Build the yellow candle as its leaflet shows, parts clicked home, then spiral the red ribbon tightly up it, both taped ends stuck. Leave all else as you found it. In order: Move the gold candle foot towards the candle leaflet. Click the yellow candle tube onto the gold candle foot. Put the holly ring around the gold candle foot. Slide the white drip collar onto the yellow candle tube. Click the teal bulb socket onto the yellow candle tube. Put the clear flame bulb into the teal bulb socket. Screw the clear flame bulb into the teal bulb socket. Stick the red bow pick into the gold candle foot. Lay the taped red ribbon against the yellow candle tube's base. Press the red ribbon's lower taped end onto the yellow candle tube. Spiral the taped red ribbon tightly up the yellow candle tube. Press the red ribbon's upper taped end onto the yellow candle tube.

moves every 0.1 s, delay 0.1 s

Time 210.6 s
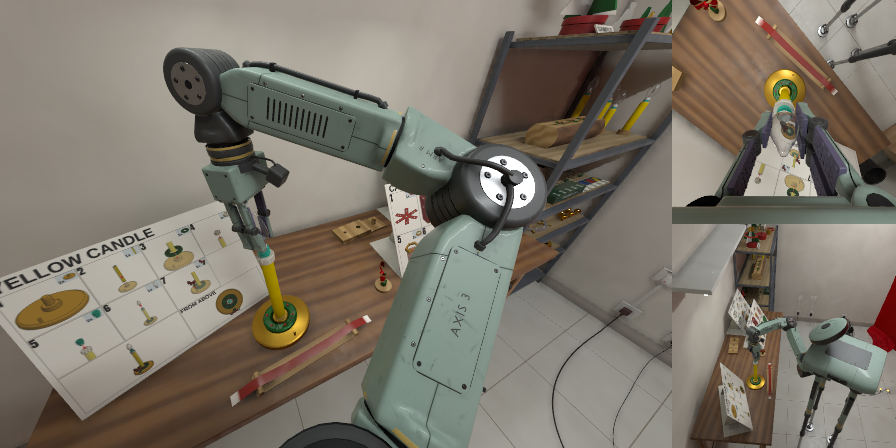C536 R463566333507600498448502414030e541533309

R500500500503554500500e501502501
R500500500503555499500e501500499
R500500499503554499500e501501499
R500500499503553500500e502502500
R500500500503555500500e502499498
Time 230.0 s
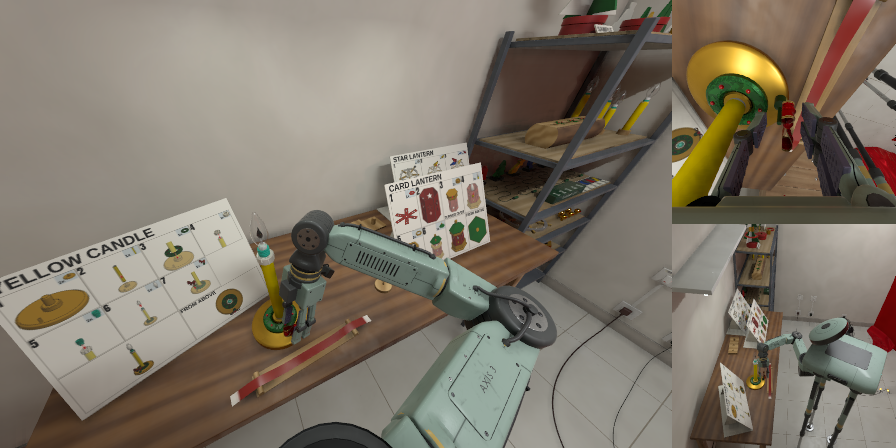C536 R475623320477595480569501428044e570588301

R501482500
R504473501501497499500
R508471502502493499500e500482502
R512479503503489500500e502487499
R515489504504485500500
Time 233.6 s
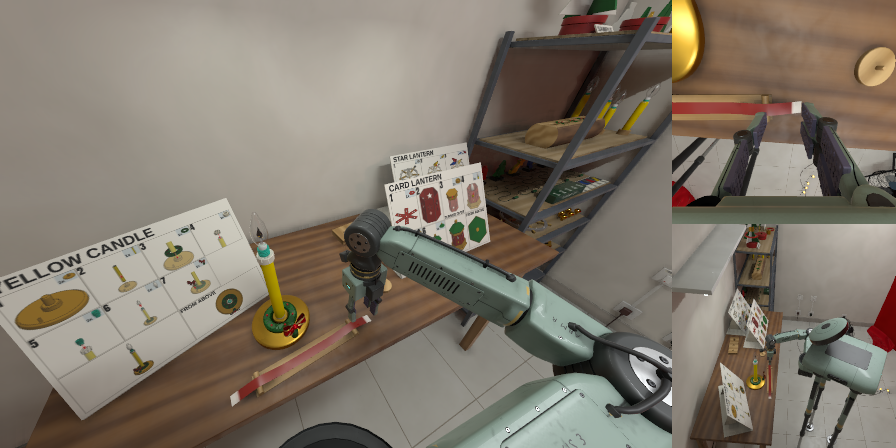C536 R515625331502600500586498551047e584577275

R496504498494501509500
R495505498493501512500
R495506498493501512500
R495506498494501511500e500515496
R495508498495501510500e500515495
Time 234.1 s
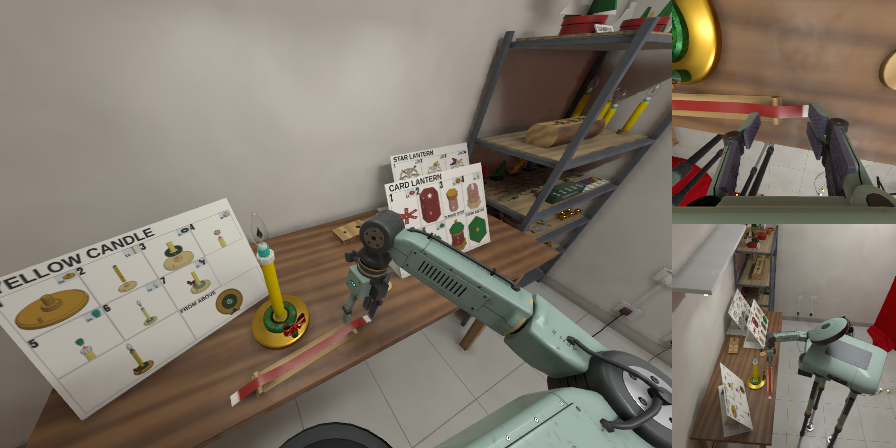C536 R513627330483598490585520549060e585586272

R497509499496501508500e500516495
R498509499497500505500e500511497
R500508500
hold
R500501500
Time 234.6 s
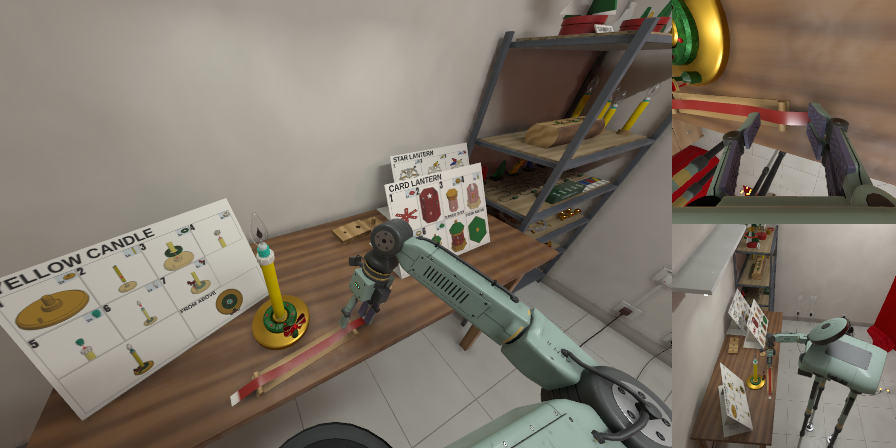C536 R512632330473595485583531547060e585592271

hold
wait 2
R500502500
R500505500
R500506500
R500506500500501500500
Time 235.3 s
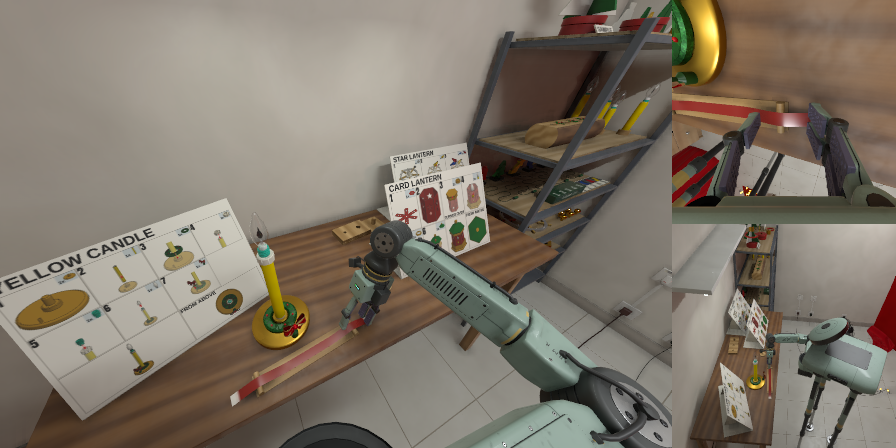C536 R512633330473595485583531547060e585592271

R500500500500500500500
hold
hold
hold
hold
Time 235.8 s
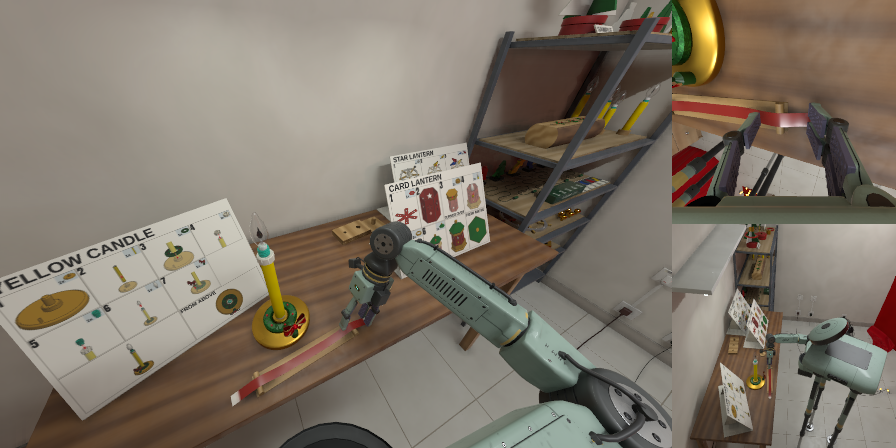C536 R512633330473595485583531547060e585593271

hold
R503500502
R506500503
R510500505
R513500507
R514500508
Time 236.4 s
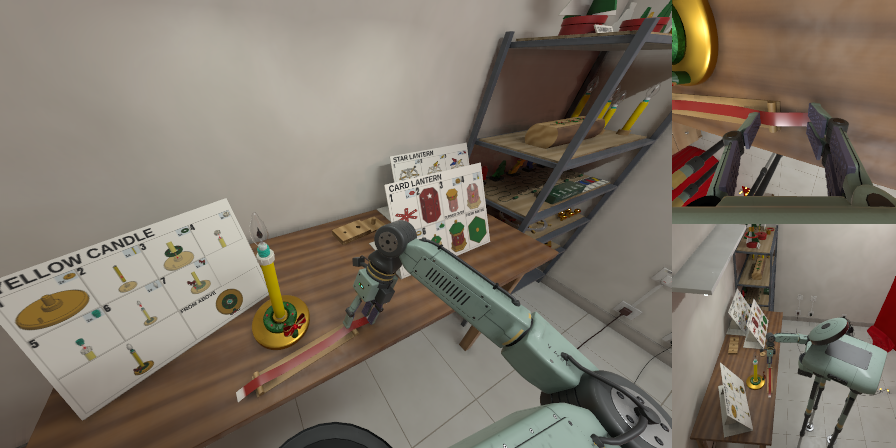C536 R516633332473595485583531547060e585593270

R513498508
R509491506501500498500
R506484503502501496500e501483502
R505484502504501493500
R505489502506500491500
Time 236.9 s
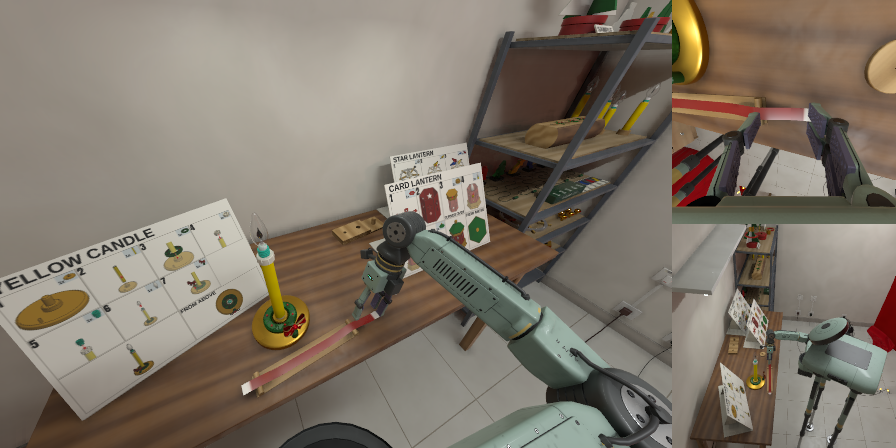C536 R521628334479597488585524547060e585588270

R505493503507500488500
R505493503507500487500
R504494502506500489500
R503497502504500493500
R502499501502501496500
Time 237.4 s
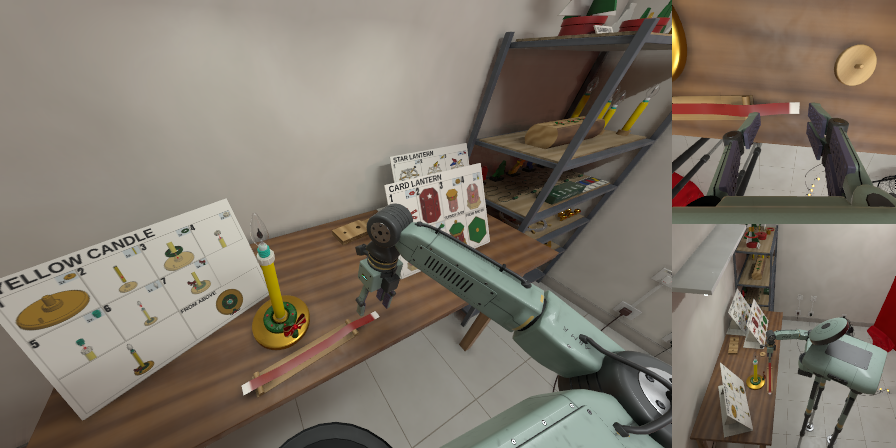C536 R523625336498600499587502549060e585580272

R501499500501500498500
hold
hold
hold
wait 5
R493509498500501500480e499502503
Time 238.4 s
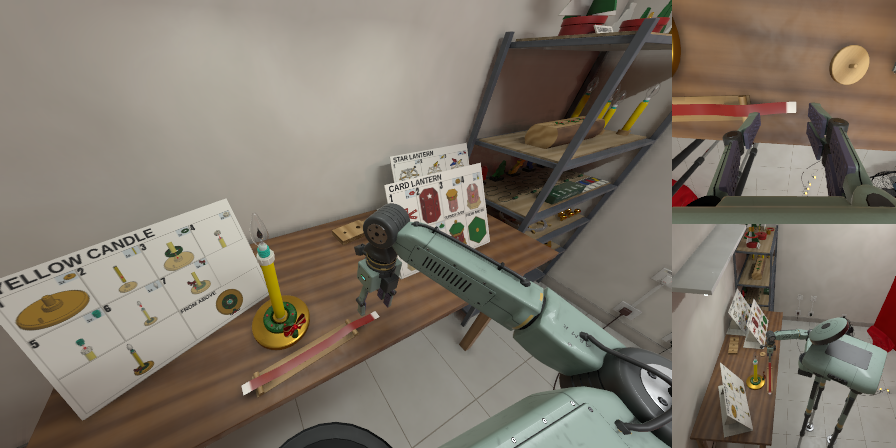C536 R523624336500600500587500549060e585579272

R487519496e499504504
R488522496e499507504
R493519497
R496511498
hold
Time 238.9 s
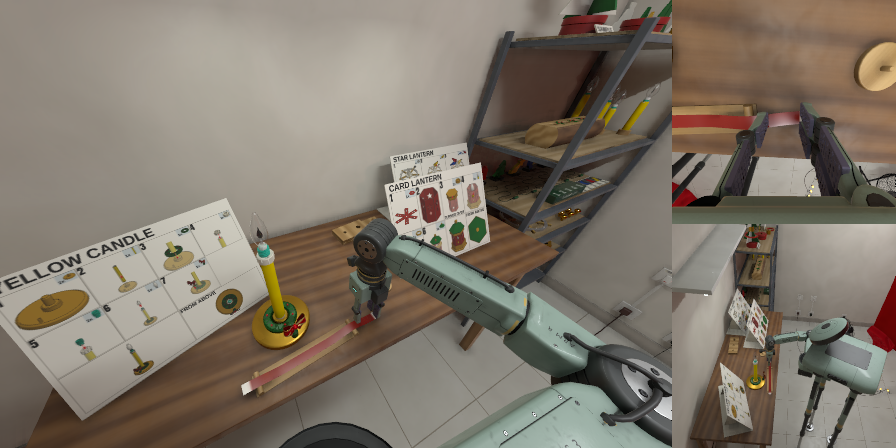C536 R518633334500600500588500548040e585582273

R500500500
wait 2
R500502500
R500504500
R500505500
R501504500
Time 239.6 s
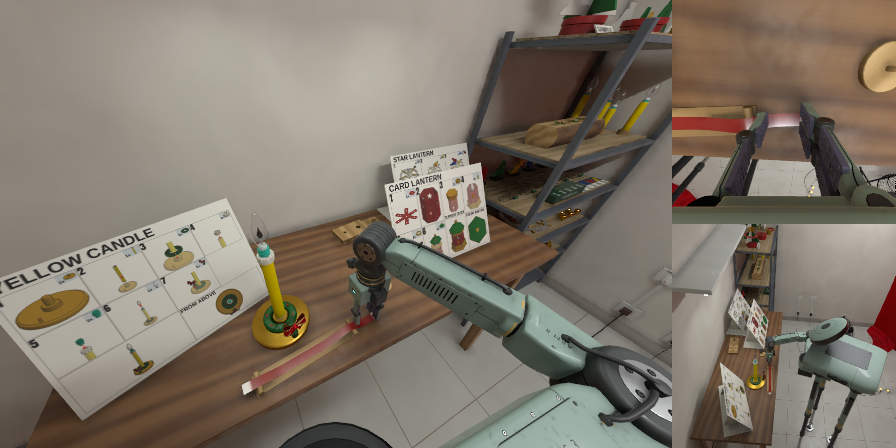C536 R518635334500600500588500548040e585583273

R501504500
R500504500
R500500500
hold
hold
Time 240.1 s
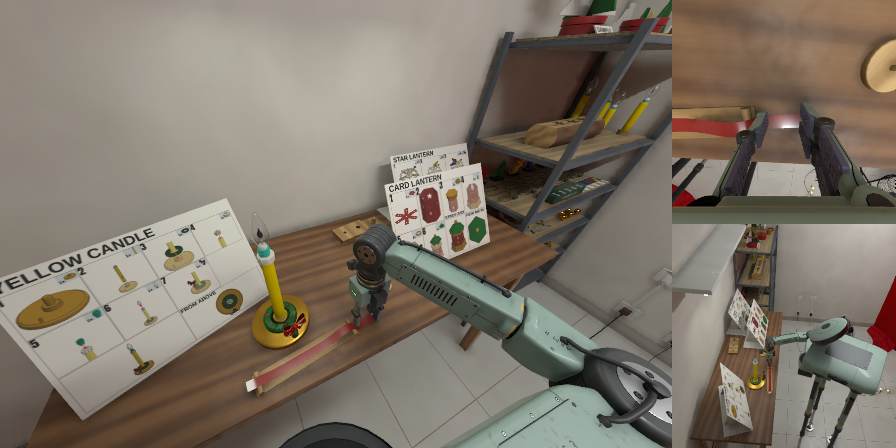C536 R519635334500600500588500548040e585584273

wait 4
R500501500
R500503500
R500504500
hold
hold
R500504500500500500490
R500504500500500500490
R500503500500500500490
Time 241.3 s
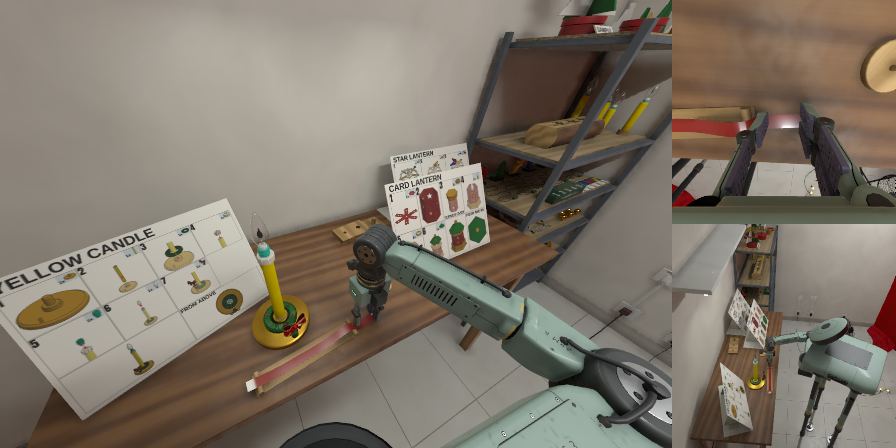C536 R519635334500600500588500548035e585584273

R500504500500500500490
R500503500500500500490
R500503500500500500490
R500503500500500500490
R500503500500500500492
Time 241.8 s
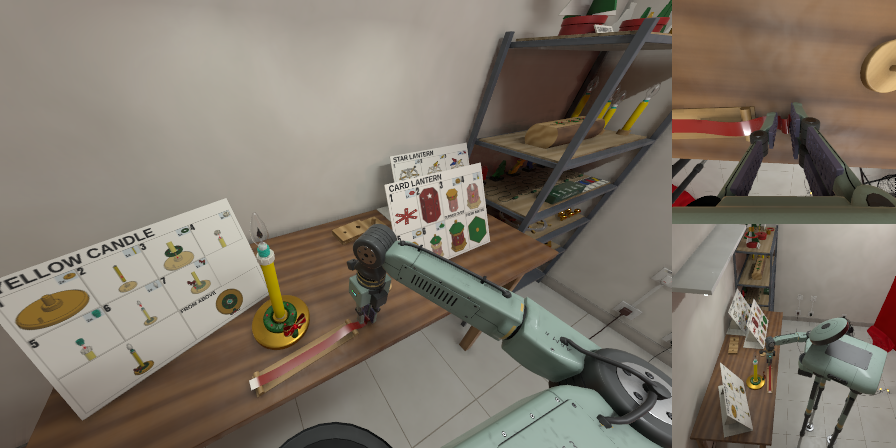C536 R519636334500600500588500548014e585584273

R500503500500500500493
R500503500
R500503500500500500495
hold
R500503500
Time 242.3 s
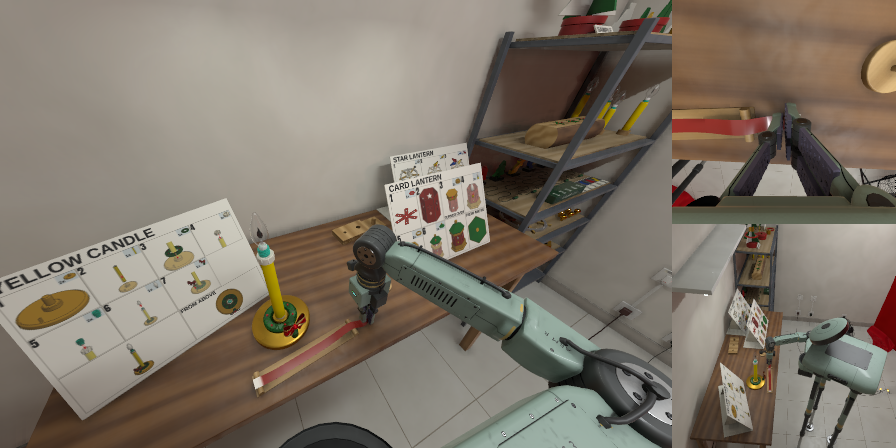C536 R519636334500600500588500548002e585584273

hold
hold
R500504500
hold
hold
R500503500
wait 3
R500497500
R499492499
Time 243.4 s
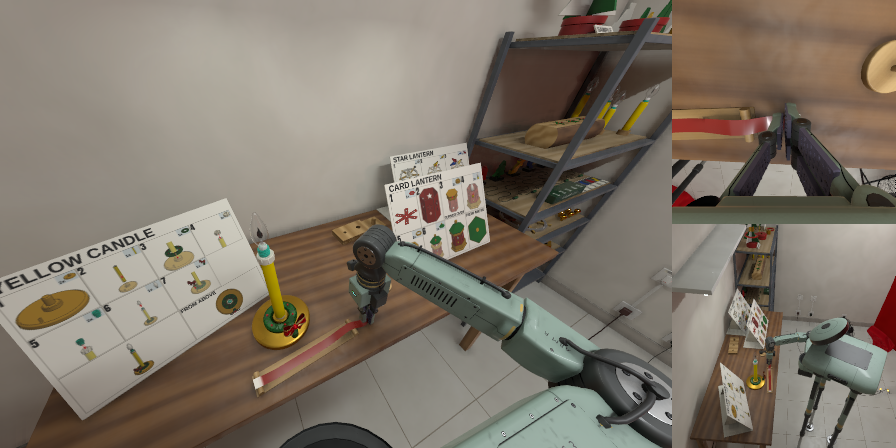C536 R519636334500600500588500548002e585584273

R493477495501500500500
R487463492502500499500
R483456490502500499500e497473508
R482454489502500500500e496473508
R482452488503500501500e495473506
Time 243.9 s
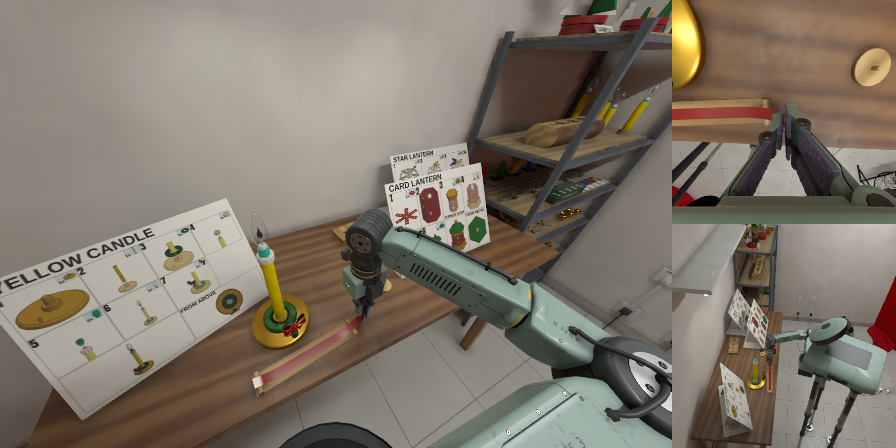C536 R513619331501600504588498548002e583573276

R483453489503500501500e494469504
R483451489504500500500e493454496
R484451490505500500500e492454493
R485452490505500501500e492466495
R486452491506500501500e492474497
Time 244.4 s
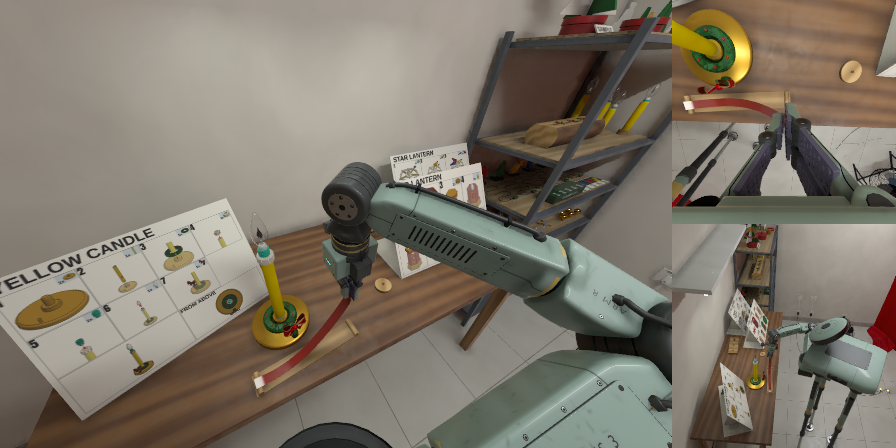C536 R504593325501599512588494547002e580554275

R487451491507500501500e491474496
R487451491508500500500e491475496
R487451491508500500500e490475496
R488451491508500501500e489475495
R491453492508500500500e490477495
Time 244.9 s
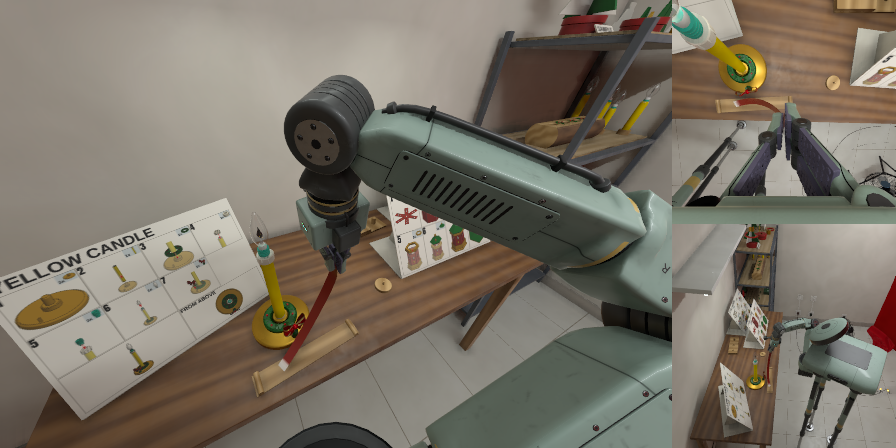C536 R497566320500596527588488546002e574540272

R495456494508500500500e491481494
R506465498506500500500e497491493
R519475503504500499500e504502491
R534485508503500498500e510512489
R543493512502500498500e514519489
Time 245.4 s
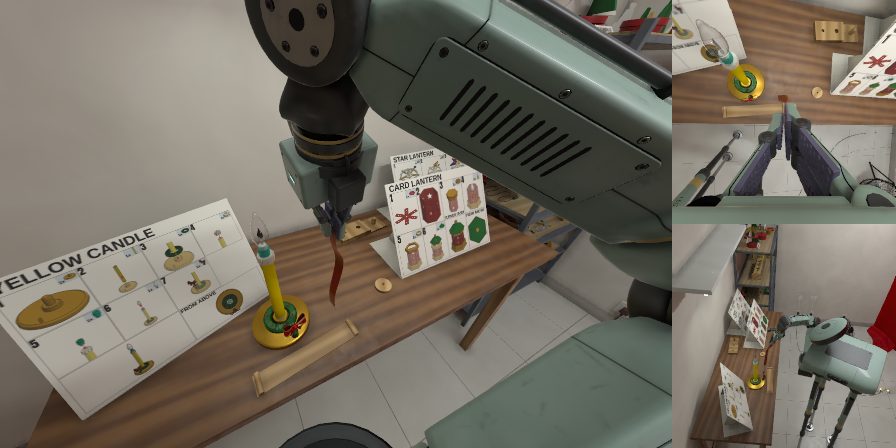C536 R500547319500593537588482545002e574537268

R543497517502501498500e514519489
R539498521502501497500e508506480
R534499528503501495500e503500485
R528498536504501495500e500499499
R520498544504501495500e496497513
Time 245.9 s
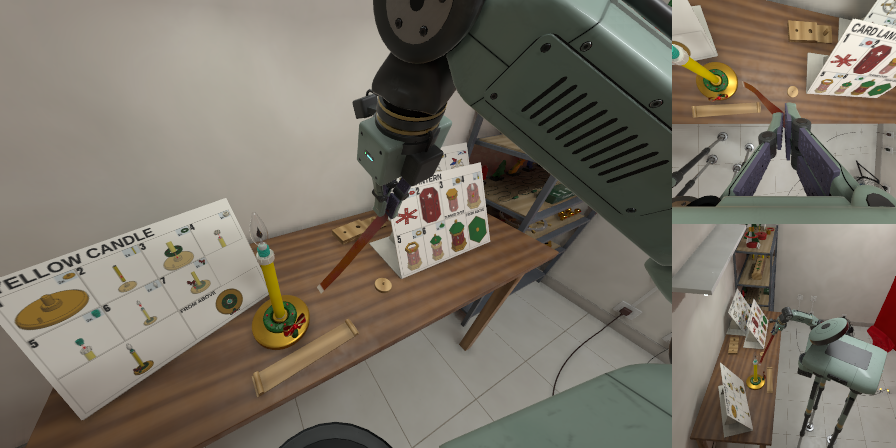C536 R521546330505591541587476543002e578542263

R513498548504501494500e492493519
R507498540504501495500e491493517
R504499529503501496500e493495512
R502499516
hold
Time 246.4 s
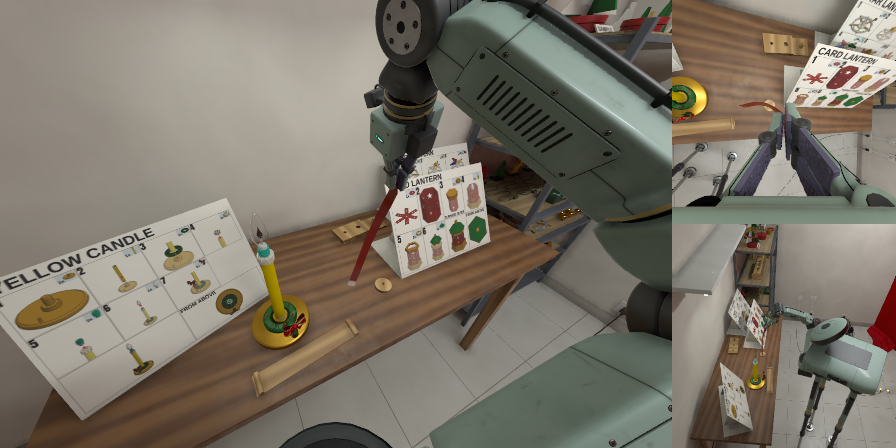C536 R527545350512589544585468541002e575539271

hold
R500500500
hold
hold
B497501499
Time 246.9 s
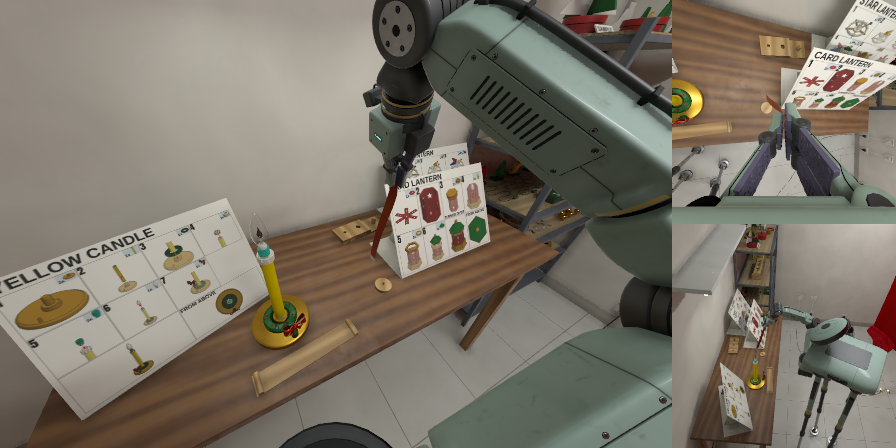C536 R527545350513588545585467540002e575539271

B488505497
B475510493
B462515489
B452520487
R500499498501500500500 B446523485
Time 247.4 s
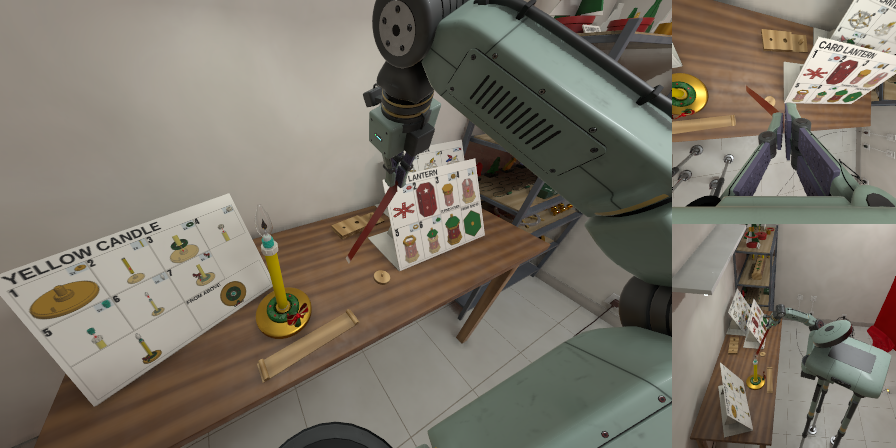C536 R527545350513589545585467541002e574539267

R499499499 B445523485
B444523484
B450520486
B459517488
B469513491
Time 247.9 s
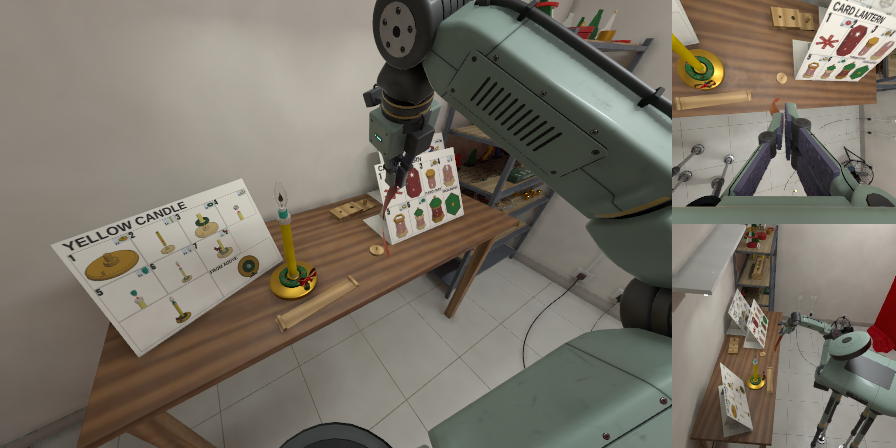C536 R527544351513588546585467540002e575540269

B481508494
hold
B500503499
B500506499
B498511497
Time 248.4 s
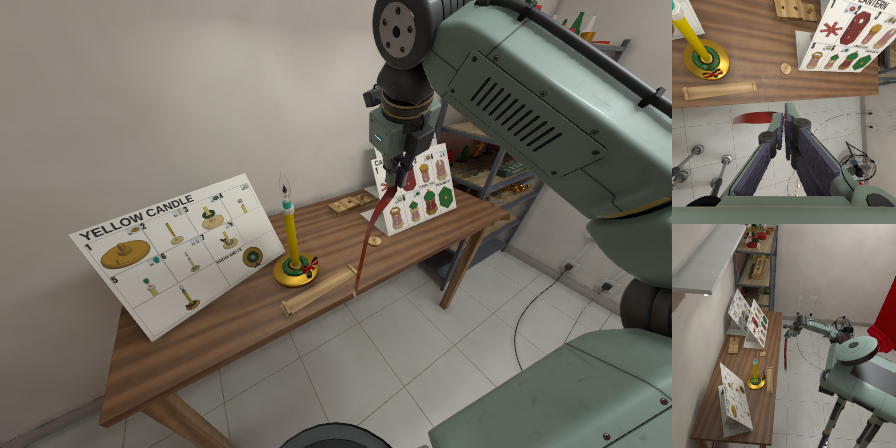C536 R527545350512588545585467540002e574539270

B497516495
B496520494
B496523493
B495527492
B494530491
